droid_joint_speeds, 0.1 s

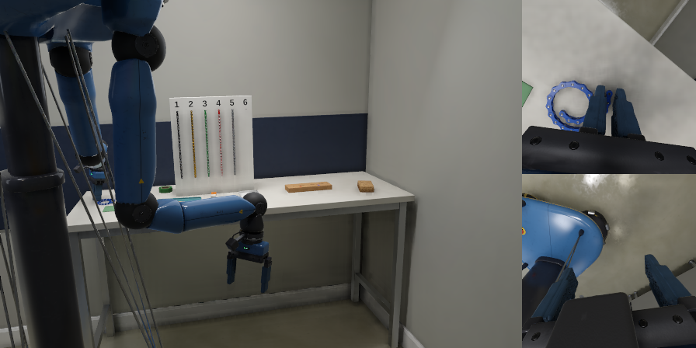R joints 12 -12 99 -2 -96 -36, 318 -274 727, -15 -1 -99, 40 -91 -5, 94. L joints 64 25 67 -7 -94 -70, 269 672 797, -14 2 -99, 10 99 0, 14. Torso joints 697. Base. Camera -350 -1062 1283, 66 71 -23, 73 -68 -2

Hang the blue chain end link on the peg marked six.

[-0.01, 0.01, -0.01, 0.00, 0.00, 0.01, 0.00, -0.01, 0.01, -0.06, 0.00, 0.04, 0.01, 0.86, 0.000, 0.000, 0.000, 0.00]
